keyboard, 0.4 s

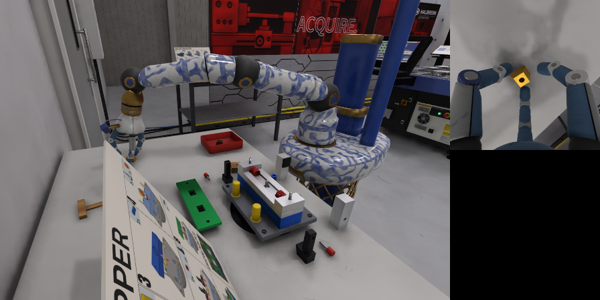R -324 367 717, -23 97 1, -49 -12 86, 42, tips 0 -29 147, 25 14 147, -25 14 147. Base. Camera 394, 1 44 90, 100 -2 0

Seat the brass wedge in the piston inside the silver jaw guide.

> f1 x11 thumb 0 5 -1 index -5 -3 0 middle 5 -3 0
